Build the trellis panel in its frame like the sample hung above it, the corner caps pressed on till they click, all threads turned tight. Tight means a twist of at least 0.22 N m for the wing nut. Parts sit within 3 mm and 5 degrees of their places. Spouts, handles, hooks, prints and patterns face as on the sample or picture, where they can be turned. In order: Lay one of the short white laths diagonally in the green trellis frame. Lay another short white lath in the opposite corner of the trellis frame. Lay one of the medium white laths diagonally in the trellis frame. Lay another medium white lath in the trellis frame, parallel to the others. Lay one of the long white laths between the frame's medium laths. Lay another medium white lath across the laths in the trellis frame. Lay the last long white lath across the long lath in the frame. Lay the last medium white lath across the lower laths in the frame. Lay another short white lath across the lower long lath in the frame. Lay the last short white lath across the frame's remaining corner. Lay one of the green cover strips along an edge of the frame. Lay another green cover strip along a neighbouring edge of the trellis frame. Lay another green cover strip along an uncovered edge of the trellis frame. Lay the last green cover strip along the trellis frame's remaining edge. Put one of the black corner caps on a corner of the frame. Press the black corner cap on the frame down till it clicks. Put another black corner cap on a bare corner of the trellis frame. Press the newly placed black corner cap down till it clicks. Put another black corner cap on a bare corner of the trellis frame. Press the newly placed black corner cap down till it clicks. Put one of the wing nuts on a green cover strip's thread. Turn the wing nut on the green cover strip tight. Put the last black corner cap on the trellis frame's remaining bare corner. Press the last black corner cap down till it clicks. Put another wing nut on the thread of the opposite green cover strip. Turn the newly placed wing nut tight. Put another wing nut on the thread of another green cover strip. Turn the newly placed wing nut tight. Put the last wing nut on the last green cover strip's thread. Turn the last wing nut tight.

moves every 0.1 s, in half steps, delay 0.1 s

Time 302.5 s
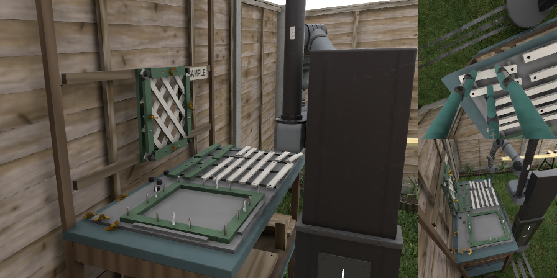C513 R599600644500600500493500400051e603478610

hold
R502502499
R503508500
R501516502
R501524502
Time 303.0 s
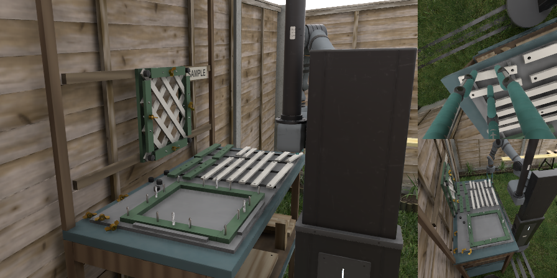C513 R599601644500600500493500400051e603478610

R500532500
R500528500
R500518500
R500508500
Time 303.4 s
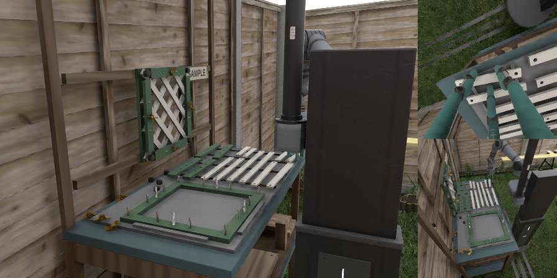C513 R599607644500600500493500400051e603483613

hold
hold
R500500500500500500460
R500500500500500500460
R500500500500500500460
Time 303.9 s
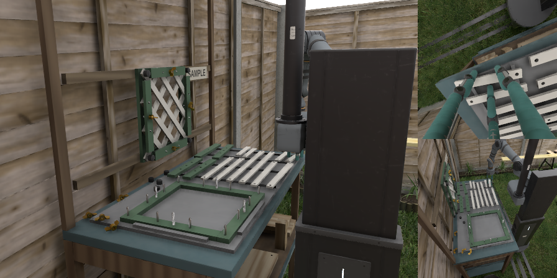C513 R599608644500600500493500400049e603484613

R500500500500500500460
R500500500500500500461
hold
hold
